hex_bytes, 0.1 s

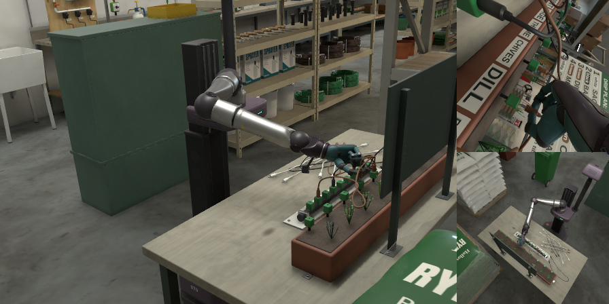R 402 679 1417, 47 28 -84, 87 4 50, 1, tips 18 35 106, 19 57 108, 7 45 62, -10 43 56, -22 42 50. Base. Camera 845, -2 38 93, 100 6 0

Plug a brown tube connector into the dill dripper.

80D7FF7FF800800800FFF800800800800800800800800800800800800800800800800800800
